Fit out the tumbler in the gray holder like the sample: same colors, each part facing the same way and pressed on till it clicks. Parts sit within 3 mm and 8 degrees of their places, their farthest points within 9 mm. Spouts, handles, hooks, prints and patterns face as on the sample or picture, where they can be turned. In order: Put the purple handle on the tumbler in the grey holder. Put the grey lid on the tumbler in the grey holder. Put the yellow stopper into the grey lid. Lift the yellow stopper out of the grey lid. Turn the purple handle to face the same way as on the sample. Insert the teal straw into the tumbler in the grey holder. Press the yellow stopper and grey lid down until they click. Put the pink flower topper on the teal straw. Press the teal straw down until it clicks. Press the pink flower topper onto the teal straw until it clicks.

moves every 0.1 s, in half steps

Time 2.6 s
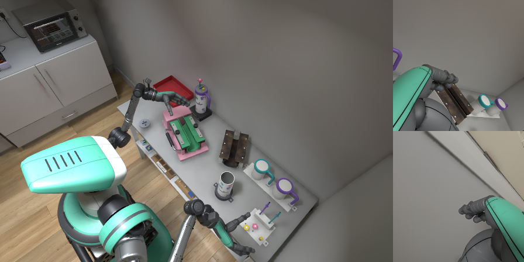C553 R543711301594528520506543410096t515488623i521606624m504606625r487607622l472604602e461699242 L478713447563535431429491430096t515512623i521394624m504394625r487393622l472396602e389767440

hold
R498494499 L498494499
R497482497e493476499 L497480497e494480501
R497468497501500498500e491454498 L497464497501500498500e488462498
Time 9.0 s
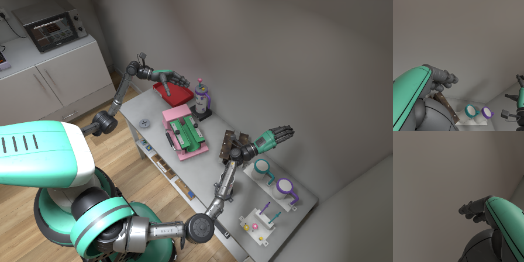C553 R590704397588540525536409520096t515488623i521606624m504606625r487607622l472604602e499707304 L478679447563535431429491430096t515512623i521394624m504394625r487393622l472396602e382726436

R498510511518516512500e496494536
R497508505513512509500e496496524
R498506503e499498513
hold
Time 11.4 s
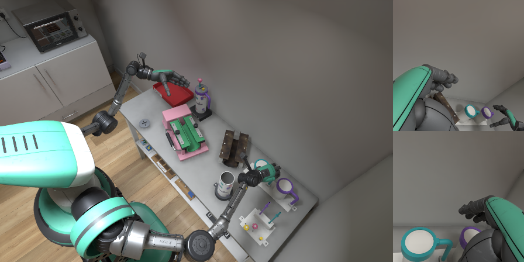C553 R581753381512590543595478521096t515488623i521606624m504606625r487607622l472604602e499707289 L478679447563535431429491430096t515512623i521394624m504394625r487393622l472396602e382726436

R490562475503490535500
R491554480504492531500
R493544486503492525500
R495530490503494518500
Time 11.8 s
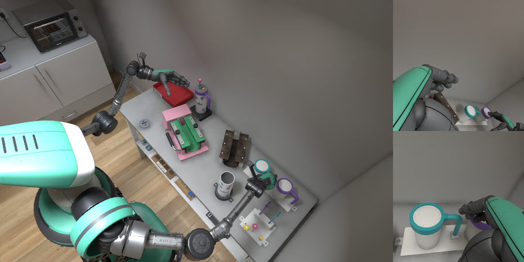C553 R578764377490589545596497527096t515488623i521606624m504606625r487607622l472604602e498709291 L478679447563535431429491430096t515512623i521394624m504394625r487393622l472396602e382726436

R497518493502496511500
R498508496
R498502499499500502500
hold
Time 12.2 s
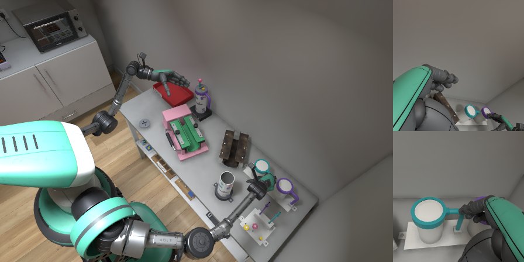C553 R578766377487588545596500528096t515488623i521606624m504606625r487607622l472604602e498711292 L478679447563535431429491430096t515512623i521394624m504394625r487393622l472396602e382726436

R500498500
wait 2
Re493520503
Re490534505
Re488536507
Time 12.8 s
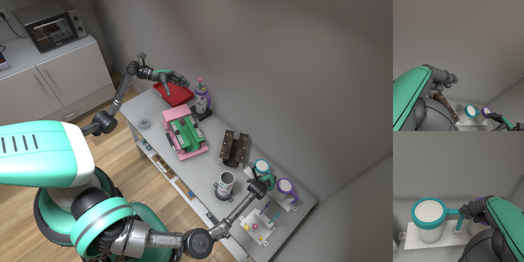C553 R578765377487588545596500528096t515488623i521606624m504606625r487607622l472604602e497714293 L478679447563535431429491430096t515512623i521394624m504394625r487393622l472396602e382726436

Re489534510
R499500502e487534513
Re486534515
Re486532517
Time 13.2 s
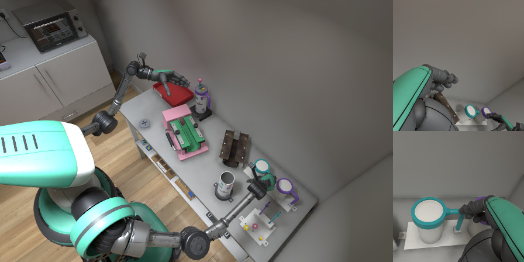C553 R578765377487588545596500528096t515488623i521606624m504606625r487607622l472604602e494721295 L478679447563535431429491430096t515512623i521394624m504394625r487393622l472396602e382726436

Re485532519
Re483532522
Re483530527
R499500502e482528531
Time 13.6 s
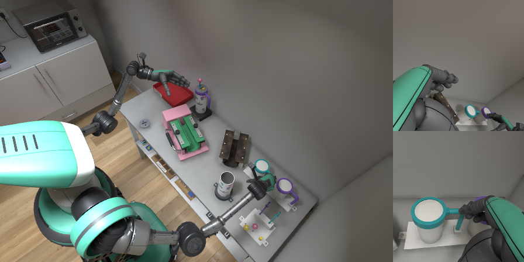C553 R578765377487588545596500528096t515488623i521606624m504606625r487607622l472604602e491727300 L478679447563535431429491430096t515512623i521394624m504394625r487393622l472396602e382726436

Re481526533
Re482524536
Re482520536
hold
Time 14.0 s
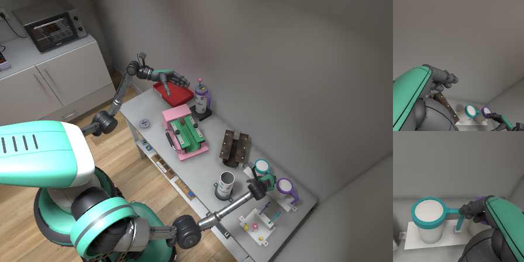C553 R578766377487588545596500528096t515488623i521606624m504606625r487607622l472604602e487732307 L478679447563535431429491430096t515512623i521394624m504394625r487393622l472396602e382726436

hold
R498498499
hold
hold
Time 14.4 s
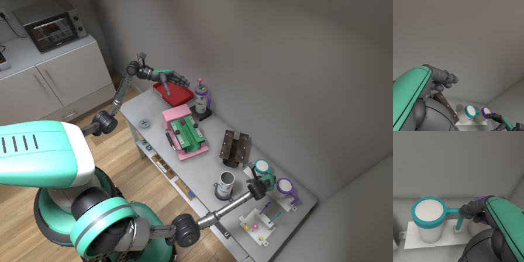C553 R578766377487588545596500528096t515488623i521606624m504606625r487607622l472604602e487733307 L478679447563535431429491430096t515512623i521394624m504394625r487393622l472396602e382726436

hold
B505493499
B513482498
B521470496
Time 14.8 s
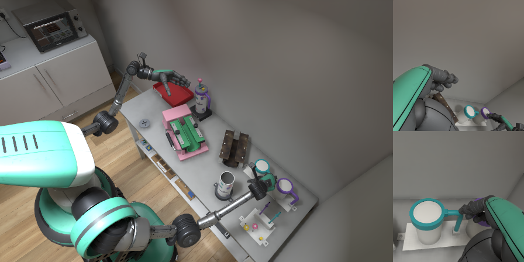C553 R580764376488589545596499527096t515488623i521606624m504606625r487607622l472604602e491733306 L480679447563534430429491431096t515512623i521394624m504394625r487393622l472396602e386726435

B528460495
B532454494
B534452494
B531456494
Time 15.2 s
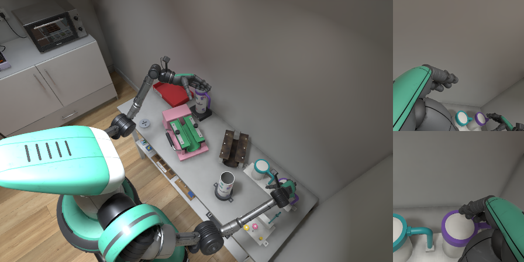C553 R605766367488588545597500526096t515488623i521606624m504606625r487607622l472604602e511733300 L506680440562535429427491432096t515512623i521394624m504394625r487393622l472396602e409726430

B526463495
B518474496
B510486498
R492492502
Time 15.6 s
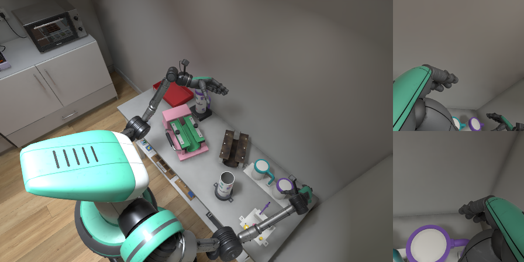C553 R619767362488588546597501525096t515488623i521606624m504606625r487607622l472604602e525733295 L522680435561535429427490433096t515512623i521394624m504394625r487393622l472396602e424726427

hold
hold
hold
hold
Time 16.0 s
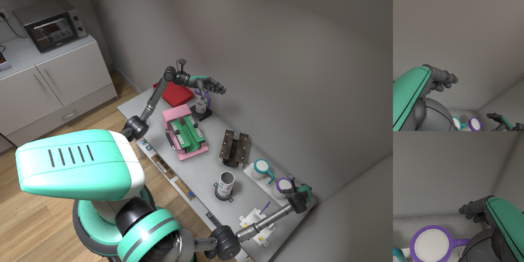C553 R618765362489588545597500525096t515488623i521606624m504606625r487607622l472604602e525733296 L520679436561534429427491433096t515512623i521394624m504394625r487393622l472396602e424726427

hold
hold
hold
hold
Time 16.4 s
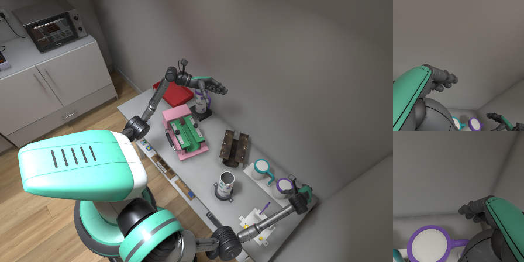C553 R619766362488588545597500525096t515488623i521606624m504606625r487607622l472604602e525733296 L521679435561535429427491433096t515512623i521394624m504394625r487393622l472396602e424726427

hold
hold
Li499500500m500508500r500503501
Li497500500m500530494r500525500l501510505
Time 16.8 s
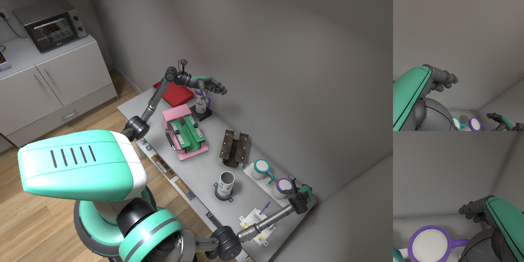C553 R619766362488588545597500525096t515488623i521606624m504606625r487607622l472604602e525733296 L521679436561535429427491433096t515512623i521394624m504396625r487394622l472396602e424726427

Li495500500m501553474r501555484l504540505
Li495500500m502551453r502559458l507562483
Lm502530457r502538446l506552457
Lr502512462l503524456
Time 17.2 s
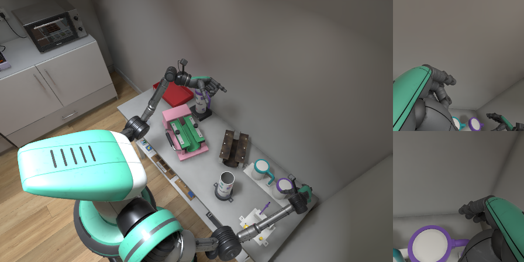C553 R619766362488588545597500525096t515488623i521606624m504606625r487607622l472604602e525733296 L521679436561535429427491433072t515512623i515395624m506455582r489459583l478459587e424726427

Ll500502475
Lr500500496l500499491
Ll500499497
Lr500500499
Ll501500498
hold
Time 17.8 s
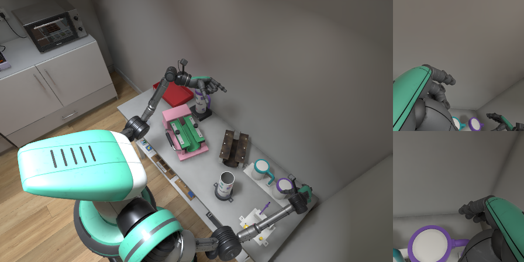C553 R619766362488588545597500525096t515488623i521606624m504606625r487607622l472604602e525733296 L521679436561535429427491433072t515512623i515395624m506457575r490460566l479461560e424726427

hold
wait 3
R499506506
R497514512
R493526524500498500500
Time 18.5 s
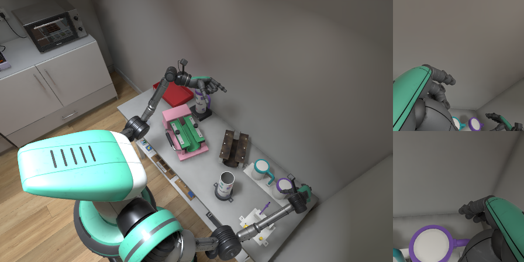C553 R618767363488588545597500525096t515488623i521606624m504606625r487607622l472604602e525733297 L521679436561535429427491433072t515512623i515395624m506457575r490460566l479461559e424726427

R491536530t500502501i500498501m500497500r500497500l500498501
R492540533t500504501m500499500r500496500l500497502
R491538530t500516504i500492503m500496501
R493534524t500502501i500498501m500497500
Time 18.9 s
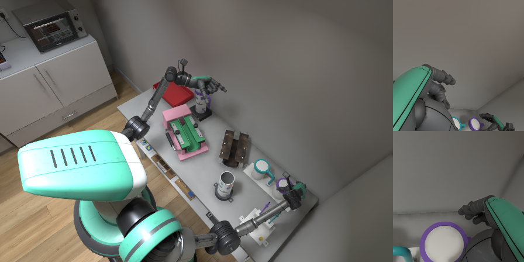C553 R617775370488588545597500526095t515493625i521603625m504604625r488603622l472602604e524733301 L521679436561535429427491433072t515512623i515395624m506457575r490460566l479461559e424726427

R494532517i500499500
R496526514
R497520510
R499512506
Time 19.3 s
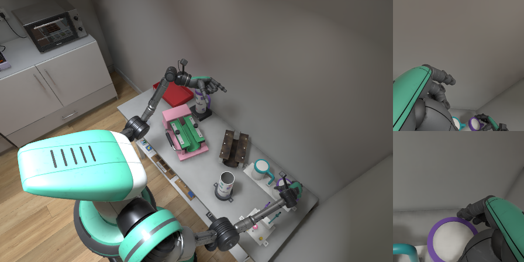C553 R616780373488588545597500526092t515492624i521598627m504602625r488603622l472601604e524732304 L521679436561535429427491433072t515512623i515395624m506457575r490460566l479461559e424726427

R499504502
hold
Rt500503500m500497500r500497500l500498501
Rt500505500i500502499m500495500r500495500l500496502
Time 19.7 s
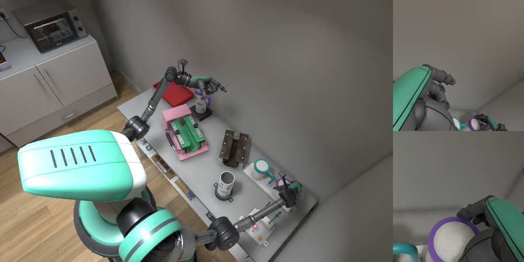C553 R616781373488588545597500525091t515493624i521597627m504601625r488602622l472601604e524732304 L521679436561535429427491433072t515512623i515395624m506457575r490460566l479461559e424726427

Ri500502499m500495500r500495500
Rt500504500m500495500r500495500
Rt500505500i500507498m500495500r500495500l500498501
Rt500505500m500495500r500495500l500498501
